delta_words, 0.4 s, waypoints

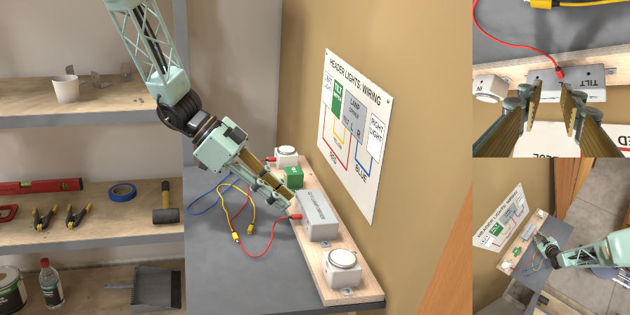R 114 587 924, 75 62 -23, 30 -1 95, 32. Camera 689, 0 46 89, 100 0 0

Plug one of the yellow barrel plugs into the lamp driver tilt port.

R left 24 up 9 away 9 cw 27
